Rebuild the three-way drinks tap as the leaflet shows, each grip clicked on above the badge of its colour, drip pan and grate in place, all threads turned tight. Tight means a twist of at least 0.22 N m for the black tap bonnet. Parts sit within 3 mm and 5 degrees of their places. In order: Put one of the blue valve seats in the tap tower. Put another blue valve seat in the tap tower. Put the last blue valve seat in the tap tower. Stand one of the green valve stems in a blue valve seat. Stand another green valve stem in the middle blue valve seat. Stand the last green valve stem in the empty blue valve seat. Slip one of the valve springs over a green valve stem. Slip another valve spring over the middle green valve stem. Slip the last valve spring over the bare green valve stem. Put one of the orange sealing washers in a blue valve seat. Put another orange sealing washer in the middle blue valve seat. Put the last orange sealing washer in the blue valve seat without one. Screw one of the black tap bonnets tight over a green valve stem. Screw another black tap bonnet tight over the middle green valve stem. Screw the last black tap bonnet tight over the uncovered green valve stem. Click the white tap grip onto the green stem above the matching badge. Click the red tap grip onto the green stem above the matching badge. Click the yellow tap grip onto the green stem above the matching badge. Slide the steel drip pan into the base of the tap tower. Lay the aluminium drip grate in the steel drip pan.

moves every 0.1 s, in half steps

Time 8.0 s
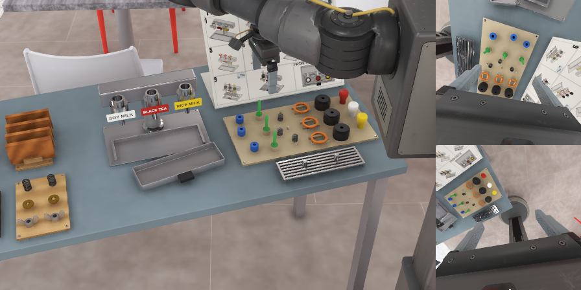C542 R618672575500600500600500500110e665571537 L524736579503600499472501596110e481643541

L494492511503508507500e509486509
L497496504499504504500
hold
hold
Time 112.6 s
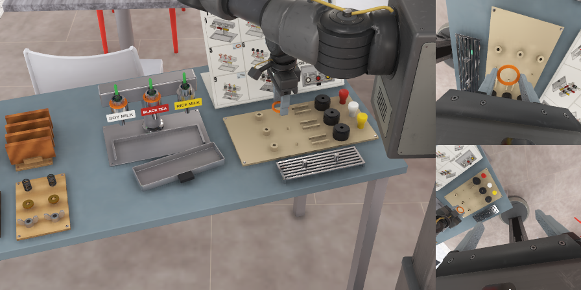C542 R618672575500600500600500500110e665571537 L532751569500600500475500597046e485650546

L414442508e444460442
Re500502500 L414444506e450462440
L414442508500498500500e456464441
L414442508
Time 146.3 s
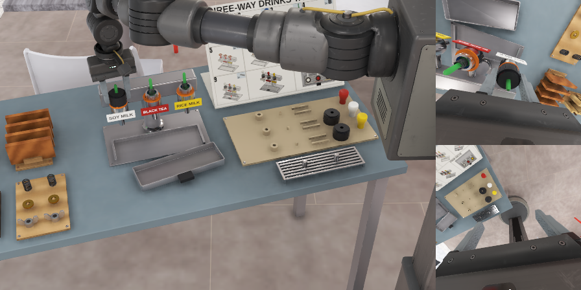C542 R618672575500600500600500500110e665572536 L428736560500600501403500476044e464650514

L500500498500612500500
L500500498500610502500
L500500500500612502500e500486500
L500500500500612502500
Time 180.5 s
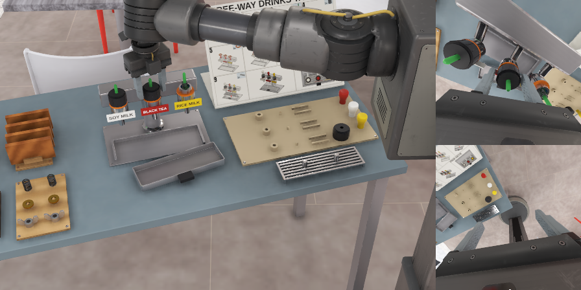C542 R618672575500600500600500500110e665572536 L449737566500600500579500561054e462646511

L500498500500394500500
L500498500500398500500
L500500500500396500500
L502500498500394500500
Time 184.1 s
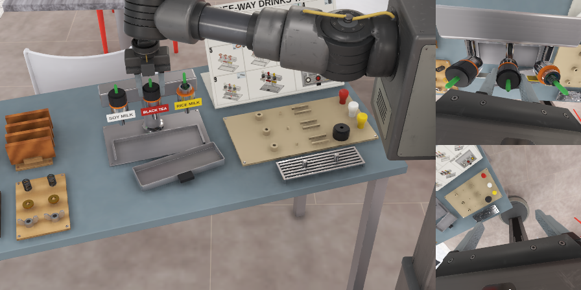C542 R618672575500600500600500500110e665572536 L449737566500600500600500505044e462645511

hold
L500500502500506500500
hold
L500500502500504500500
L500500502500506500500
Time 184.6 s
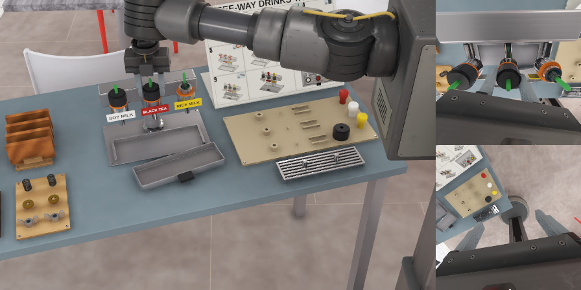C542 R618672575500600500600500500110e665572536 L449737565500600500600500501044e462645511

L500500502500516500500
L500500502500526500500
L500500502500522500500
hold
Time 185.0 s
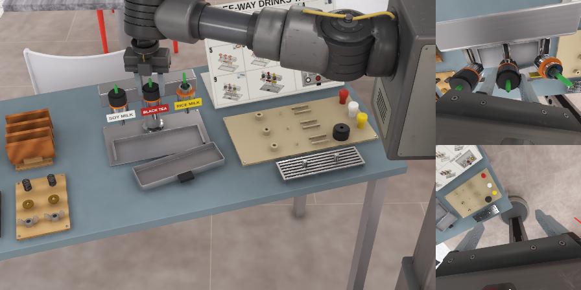C542 R618672575500600500600500500110e665572536 L449737566500600500600500491044e462645511

hold
L500500500500506500510
hold
hold
hold
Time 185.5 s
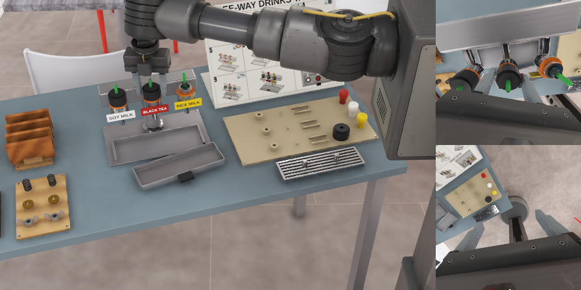C542 R618672575500600500600500500110e665572536 L449737566500600500599500489054e462645511

L500494498
L500476498
L502452498
L506434501
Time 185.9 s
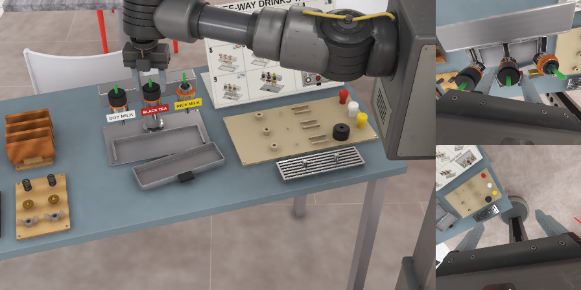C542 R618672575500600500600500500110e665572536 L449732566500600500599500488054e462643510

L514430502
L549452509
L585482516e505478509
L602498521
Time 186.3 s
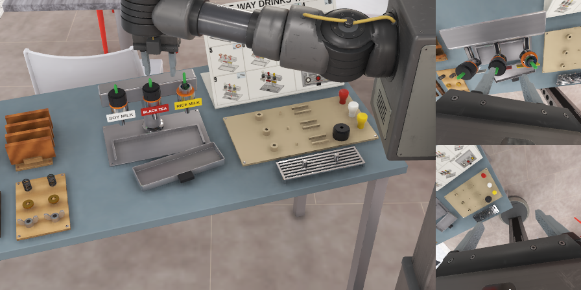C542 R618672575500600500600500500110e665572536 L459722568500600500599500488054e462639509

L606502521
L607506517500496500500
L605508515500492498500
L596514510500482498500
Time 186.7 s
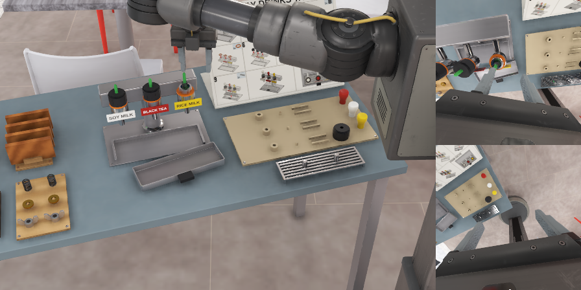C542 R618672575500600500600500500110e665572536 L482723572499600500600501491054e465638516

L584522504500470498500e515498534
L575526500500464498500
L566526501500464498500
L563526499500464498500
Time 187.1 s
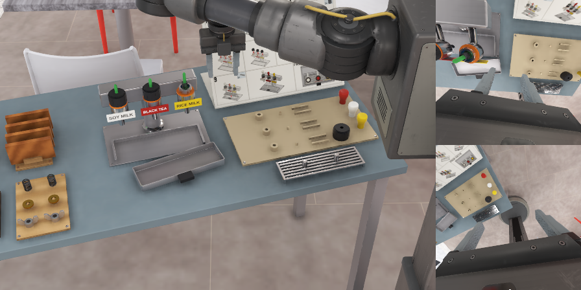C542 R618672575500600500600500500110e665571536 L498728572500600501599500515054e468638524

L561524499500464500500
L559524496500464500500
L561524499500464498500
L563526499500464498500
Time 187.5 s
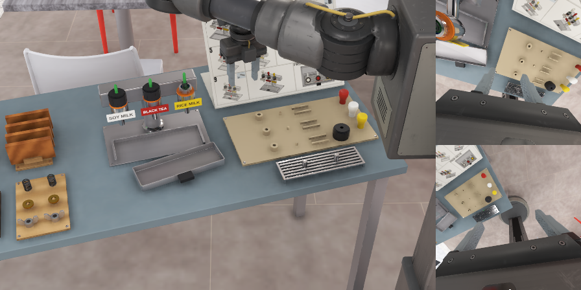C542 R618672575500600500600500500110e665571536 L511733572500600501591500541054e473641531

L561526499500462500500e529510540
L561524497500464500500
L561524497500464500500
L561524499500464498500
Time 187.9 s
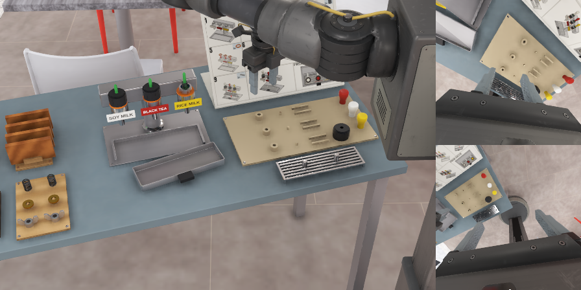C542 R618672575500600500600500500110e665572536 L524739571500600500576500564054e479644540

L561526499500464498503
L561526499500464500500
L561526499500464500500
L563524499500464500500
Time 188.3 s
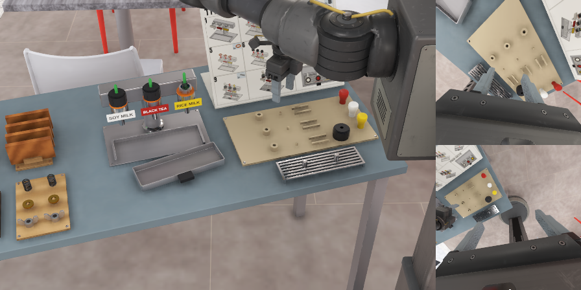C542 R618672575500600500600500500110e665572536 L538745571500600500556500583057e488649549

L561524497500464500500e545520537
L561524497500464498500e550518535
L561526499500464498500
L559526498500464500500
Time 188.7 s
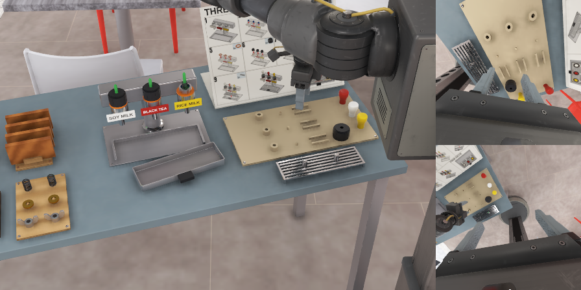C542 R618672575500600500600500500110e665572536 L551750571500600501531499595057e499654557

L559524498500464500500
L561524499500462500500
L561524499500464500500
L561526497500464500500
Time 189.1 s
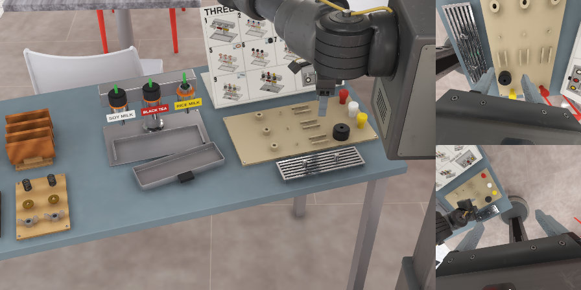C542 R618672575500600500600500500110e665572536 L564756571500600500504500600057e510660563

L561526497500464500500
L557530498500466498500
L553536499500470498500
L533540499500480500500
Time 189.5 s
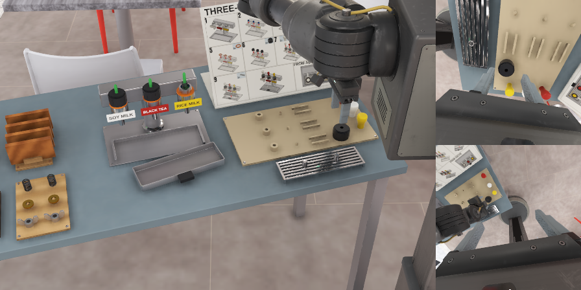C542 R618672575500600500600500500110e665572536 L576763570500600500478500598057e522668566

L514540498e520522501
L504524499502498500500e508512499
L500508500e500502500
Le498500500
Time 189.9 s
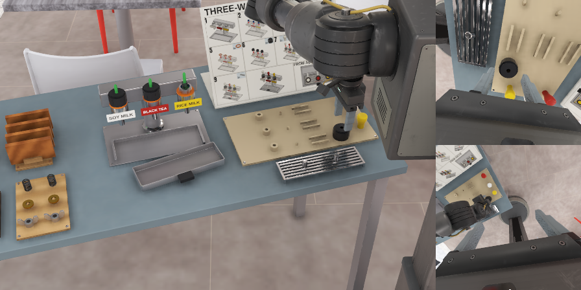C542 R618672575500600500600500500110e665572536 L578768570500600501474499597057e525671566

hold
L500502500
L500514500
L500526500
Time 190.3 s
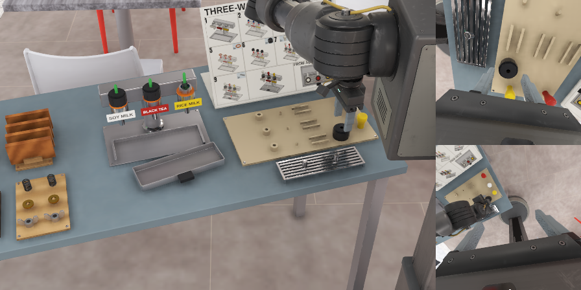C542 R618672575500600500600500500110e665572536 L578769570500600501475499597057e525672565

L500534500
L500536500
L500532500
L500526500
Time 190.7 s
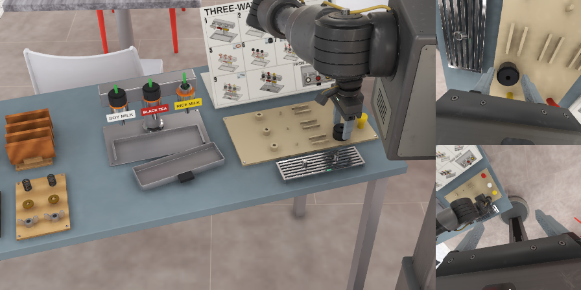C542 R618672575500600500600500500110e665572536 L578777570500600500475500597057e526677564

L502514500
hold
L500500500
L498500500500500500460
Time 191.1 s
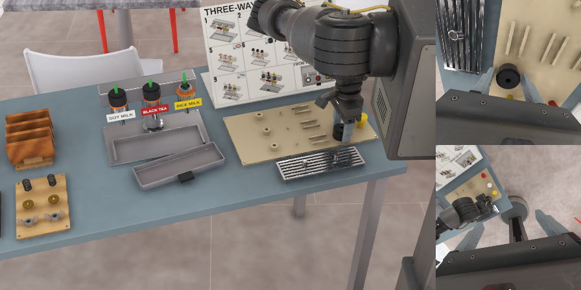C542 R618672575500600500600500500110e665572536 L578779570500600501475499597057e526679564

L500500500500500500460
L500500500500500500460
L500500500500500500460
L500500500500500500490
L500500500500500500490
L500500500500500500490
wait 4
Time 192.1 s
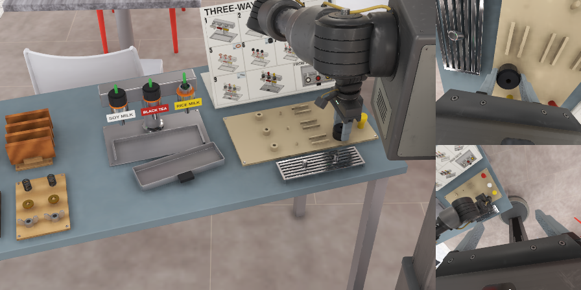C542 R618672575500600500600500500110e665572536 L578779570500600501475499597045e526679564

L498476500500498500500
L492452499500496500500
L472444500500484500500
L449448501498472500500e444458494
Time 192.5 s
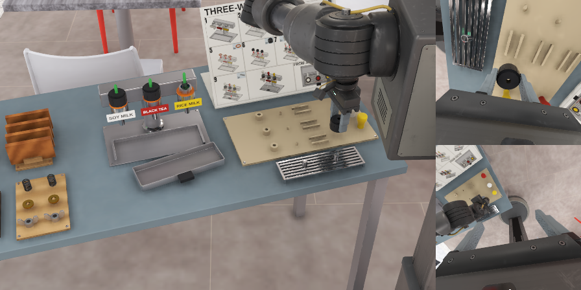C542 R618672575500600500600500500110e665572536 L574769570500600501467499594045e522674564

L437454501498466500500
L433460501500462500500
L433462501500462500500
L433462503500462500500
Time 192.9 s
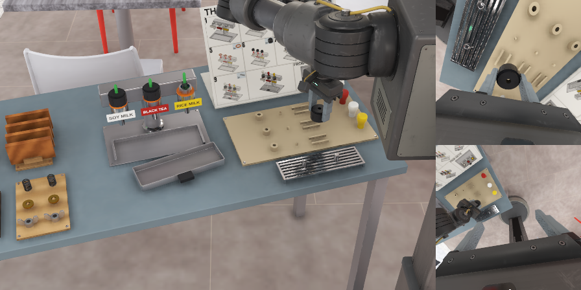C542 R618672575500600500600500500110e665572536 L560760571500600501442499581045e508667560

L435460503500464500500
L435462501498464500500
L435462501498464500500e446460470
L435462503500464500500e448448470
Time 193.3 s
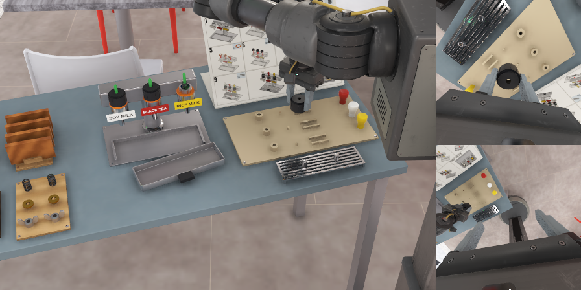C542 R618672575500600500600500500110e665572536 L546752571500600500422500562045e495660553

L433462501500462500500e450452467
L433460501500462500500
L435460501500464500500
L433460503500464500500
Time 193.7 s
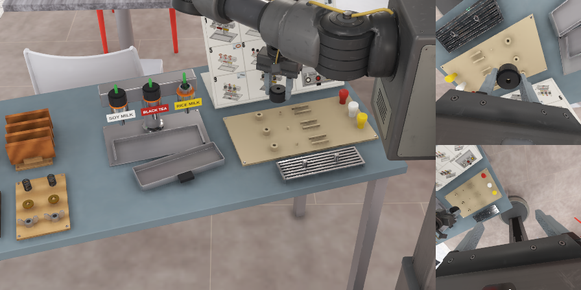C542 R618672575500600500600500500110e665572536 L531743571500600501408500538045e484651545

L433462503500464500500e460470458
Re500500502 L433462503500462500500e465460461
L435462501500464502500e469464461
L435460501498464502500e467474459
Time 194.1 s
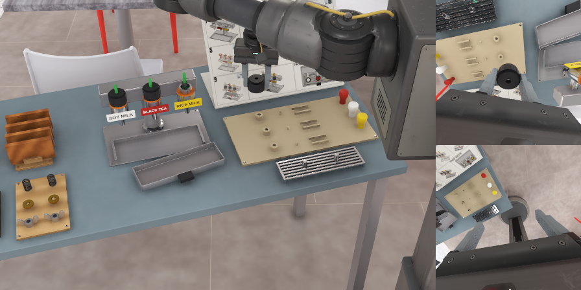C542 R618672575500600500600500500110e665572536 L517735572500600501401500512045e476644535

L435462501498464500500e473472460
L433462503500462500500e475470460
L433462501500462500500e477476460
L433460501500462500500e479474461
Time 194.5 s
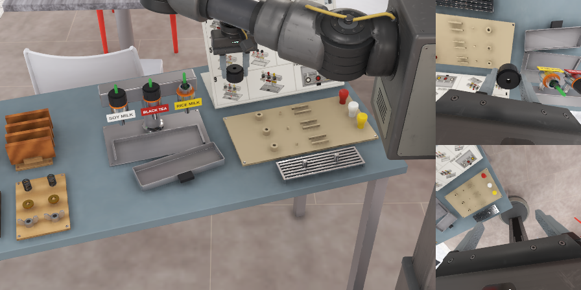C542 R618672575500600500600500500110e665572536 L502727572501600500401501483045e470638526

L433462501500462500500e485474466
L435462503500464502500
L433468501500464502500
L429476500500464500500
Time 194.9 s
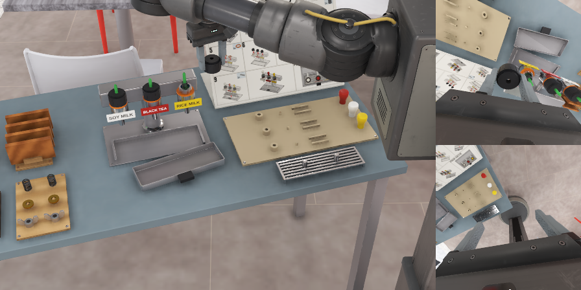C542 R618672575500600500600500500110e665572536 L488720572500600501410501457045e466635519

L426486498500462500500
L426496498500464502500
L436512497500472502500
L454526497500478502500
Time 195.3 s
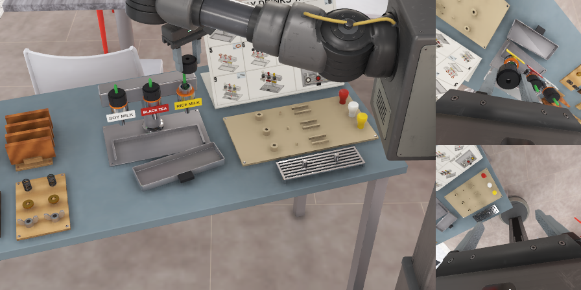C542 R618672575500600500600500500110e665572536 L473720572501600500423501436045e464636514

L476540499
L492548501500496500500
L500548500
L502540500
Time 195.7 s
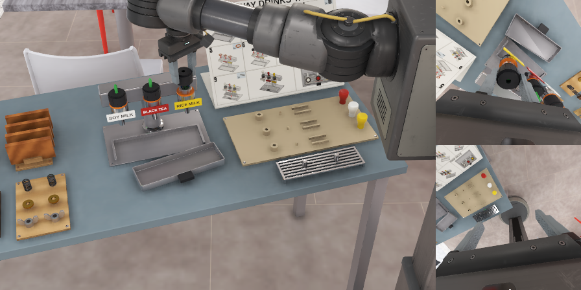C542 R618672575500600500600500500110e665572536 L471730572500600500425500434045e464640515

L502524500
hold
hold
L500498498
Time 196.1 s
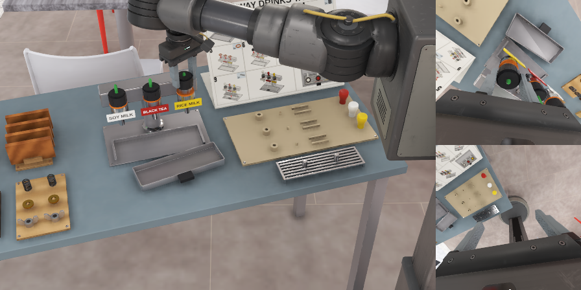C542 R618672575500600500600500500110e665572536 L471732572500600500425500434045e464641516

hold
hold
L500504500
L502510498
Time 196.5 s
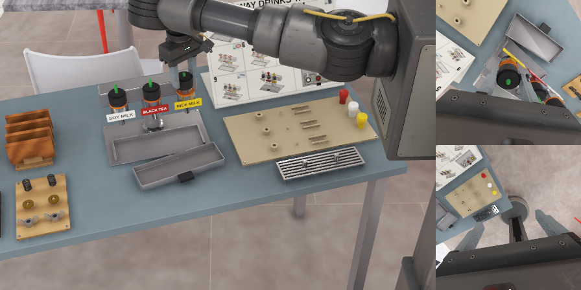C542 R618672575500600500600500500110e665572536 L471733572500600500425500434045e464641515

L502514498
L500518500
L498518502
L498508502
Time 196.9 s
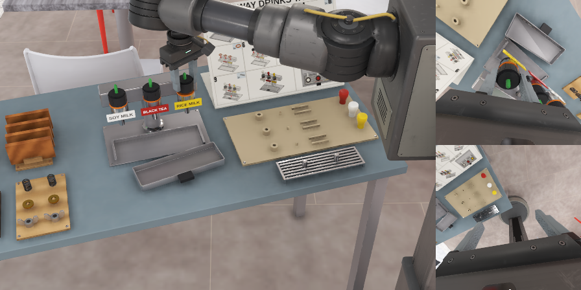C542 R618672575500600500600500500110e665572536 L471735571500600500425500434045e465642516

L498504500502500500500
hold
L498504500502506500500
L498504500502544500500
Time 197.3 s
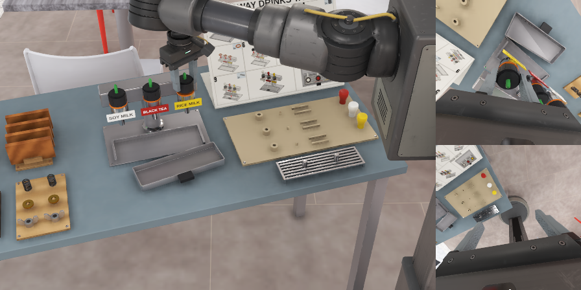C542 R618672575500600500600500500110e665572536 L471735571500600500422500438045e464642516

L498504500500584500500
L500504500500602500500e503490505
L500504500500604500500
L500504500500606500500
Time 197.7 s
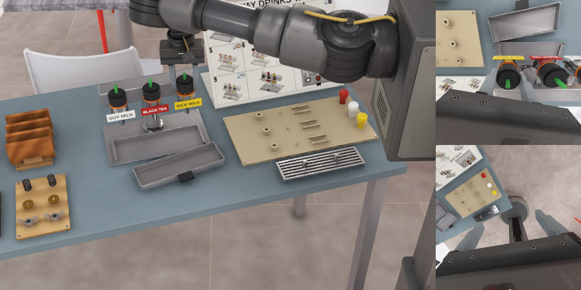C542 R618672575500600500600500500110e665572536 L471735571500600500400500507044e465641516

L500504500500608500500
L500504500500608500500
L500504500500604500500
L500504500500606500500
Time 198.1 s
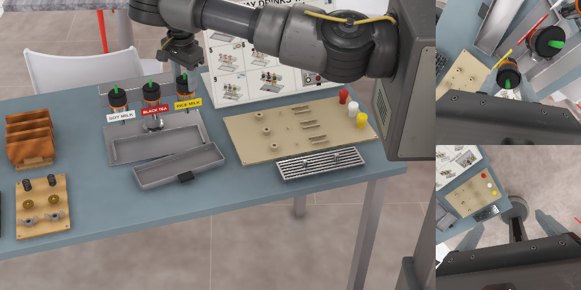C542 R618672575500600500600500500110e665572536 L471735571500600500435500576044e465640517

L500502500502606500500
L500502500502606500500
L500502500500606500500
L500502500502608500500
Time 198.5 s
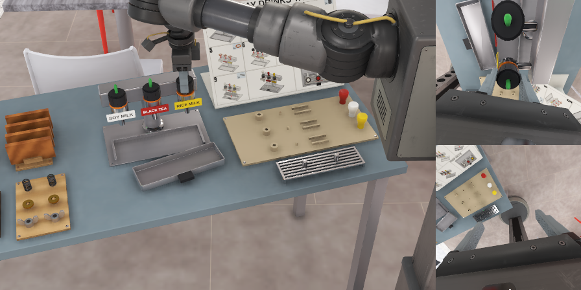C542 R618672575500600500600500500110e665572536 L471735571500600500507500600044e465640517

L500502500502606500500
L500502500500606500500e497506495
L500502500500606500500
L500502500502606500500
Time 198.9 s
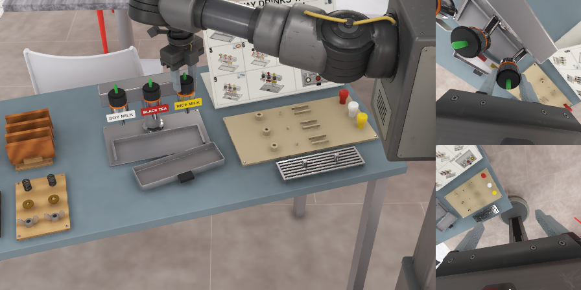C542 R618672575500600500600500500110e665572536 L471735572500600500576500565044e465640517

L500502500502606500500
L500502500500606500500
L500502500500604500500e497506495
L500502500500606500500
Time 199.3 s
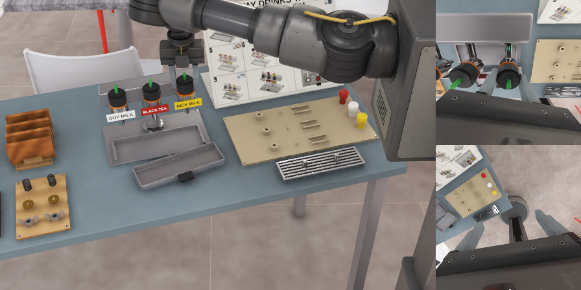C542 R618672575500600500600500500110e665572536 L471735572500600500600500492044e465640517

L500502500500606500500
L500502500502604500500
L498502500500604500500
L498502500500606500500
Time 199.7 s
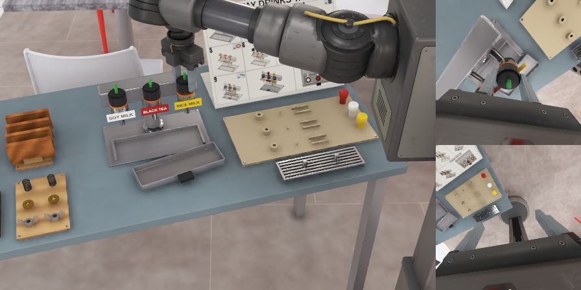C542 R618672575500600500600500500110e665572536 L471735572500600500565500424044e465640517

L498500500502606500500
L498500500500606500500
L498500500500596500500
L498500500502562500500
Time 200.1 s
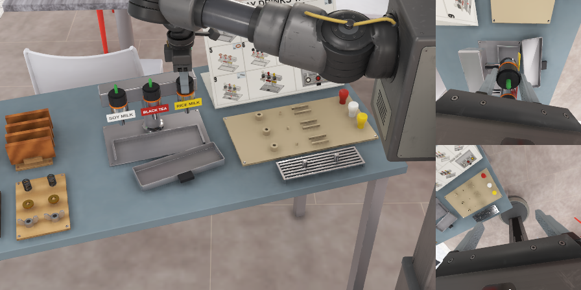C542 R618672575500600500600500500110e665572536 L471735571500600500498500400044e465639517

hold
hold
hold
L498500500500500500510
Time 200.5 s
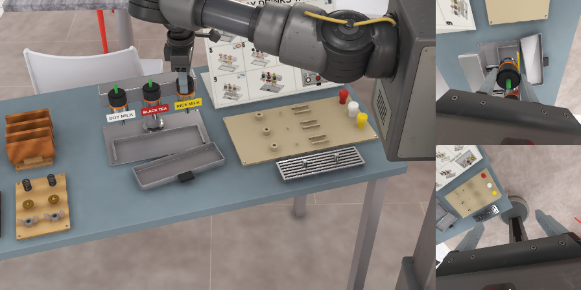C542 R618672575500600500600500500110e665572536 L471735571501600500494500400045e465639517

L498500500500500500509
hold
hold
L502500500502474500500
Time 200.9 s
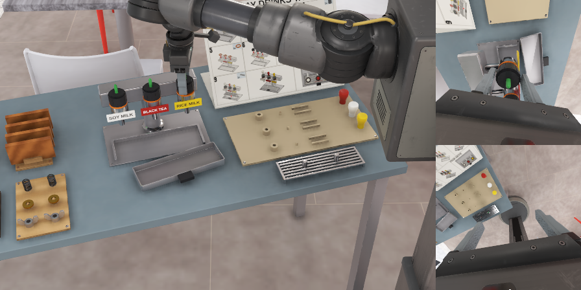C542 R618672575500600500600500500110e665572536 L471735571500600500496500400053e465639517

L502500500500432500500
L500498500500404500500
L500498500500394500500
L500500500500392500500
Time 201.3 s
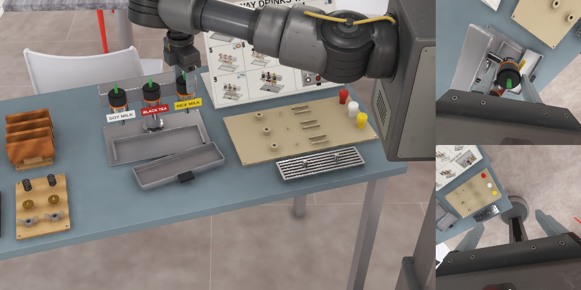C542 R618672575500600500600500500110e665572536 L471735571500600501562500421054e464641516

L502500500500392500500e502504502
L502500500500392500500
L502500500500394500500
L500500498500394500500
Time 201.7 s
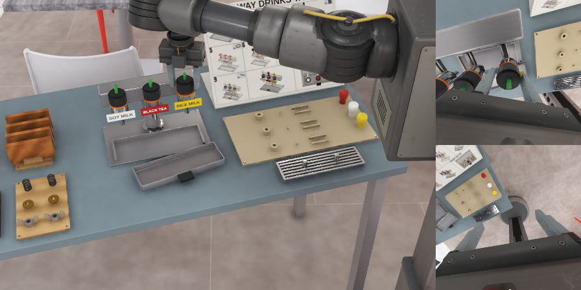C542 R618672575500600500600500500110e665572536 L471735572500600500600500490053e464643516

L500498500500394500500e500502500
L500500500500392500500
L500500500500394500500
L500500498500394498500
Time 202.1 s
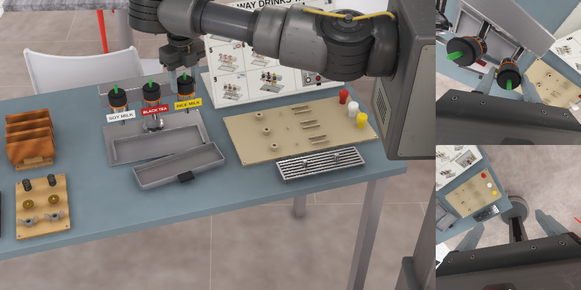C542 R618672575500600500600500500110e665572536 L471735572500600500576500565054e464644516

L502498500500392498500
L500500500500390500500e500500500
L500500500500394500500
L500500500500394500500
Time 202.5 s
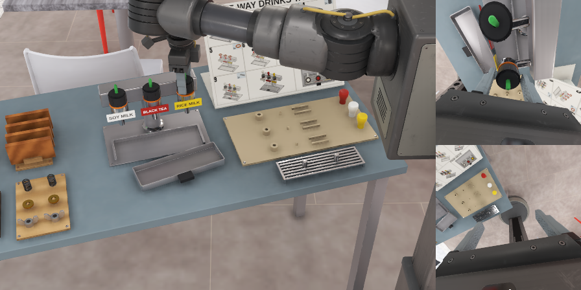C542 R618672575500600500600500500110e665572536 L471735572500600501505499600054e464645515

L500500498498392500500
L502498500500394500500
L502500500500392500500
L500500500500392500500
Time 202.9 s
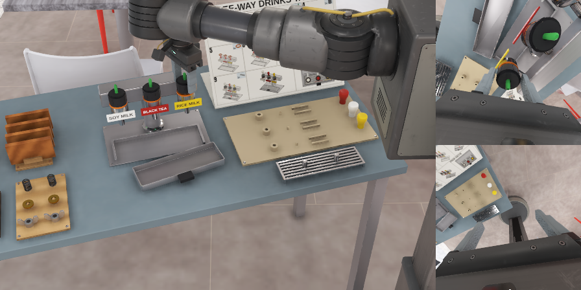C542 R618672575500600500600500500110e665572536 L471736571500600500432500573053e464647515

L500500500500394500500e500500500
L500500500500394498500
L502498500500394498500
L500498498500392500500
